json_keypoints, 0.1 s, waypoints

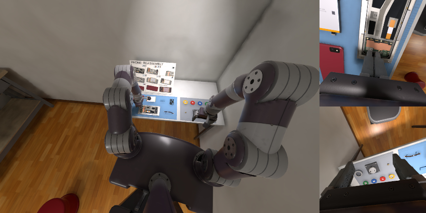R 328 -178 246, 0 0 -100, 0 100 0, 94. L 425 306 39, 0 0 -100, -99 -16 0, 6. Base. Camera 7 18 894, 48 12 -87, 25 -97 0
{"right": {"points": [327.9, -178.0, 365.5, 327.7, -235.2, 245.6, 327.7, -121.2, 245.4]}, "left": {"points": [425.8, 305.8, 158.8, 412.2, 304.1, 38.8, 438.4, 308.3, 38.7]}, "base": [0.0, 0.0, 0.000]}

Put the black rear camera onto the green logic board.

{"right": {"points": [328.1, -177.7, 365.5, 327.9, -234.8, 245.5, 327.9, -120.8, 245.5]}, "left": {"points": [426.6, 307.2, 153.8, 412.9, 305.5, 33.9, 438.9, 309.4, 33.7]}, "base": [0.1, -0.3, 0.000]}
